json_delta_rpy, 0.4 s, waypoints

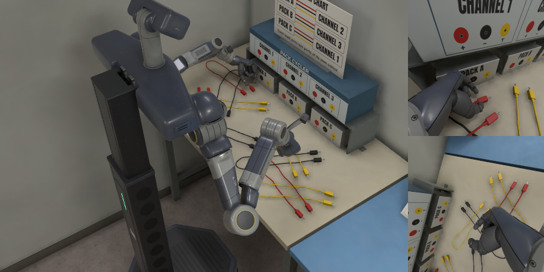R 419 -212 1033, 52 73 -43, 19 -60 -78, 13, tips 15 27 124, 15 66 125, 6 44 75, -10 40 66, -22 39 60. L 610 292 886, -8 -58 -81, -99 14 0, 13, tips 15 -27 124, 15 -66 125, 6 -44 74, -10 -40 66, -22 -39 60. Base. Camera -449 -1173 2266, 34 64 -69, 85 -53 -6

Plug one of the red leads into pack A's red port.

{"right": {"position": {"x": 0.1, "y": 0.0, "z": 0.0}, "thumb": {"thumb_x": 0.1, "thumb_y": -0.1, "thumb_z": 0.0}, "index": {"index_x": -0.6, "index_y": 0.8, "index_z": -0.3}, "middle": {"middle_x": -0.1, "middle_y": 0.1, "middle_z": 0.2}, "ring": {"ring_x": 0.0, "ring_y": 0.0, "ring_z": 0.1}, "little": {"little_x": 0.3, "little_y": 0.0, "little_z": 0.0}}, "left": {"position": {"x": 0.1, "y": -14.0, "z": -23.7}, "rotation": {"roll": 0.0, "pitch": 0.1, "yaw": 1.5}, "thumb": {"thumb_x": 0.1, "thumb_y": 0.1, "thumb_z": 0.0}, "index": {"index_x": -0.6, "index_y": -0.9, "index_z": -0.3}, "middle": {"middle_x": -0.1, "middle_y": 0.1, "middle_z": 0.4}, "little": {"little_x": 0.2, "little_y": 0.0, "little_z": 0.1}}, "base": {"forward": -0.1, "left": 0.1, "turn_left": 0.0}}
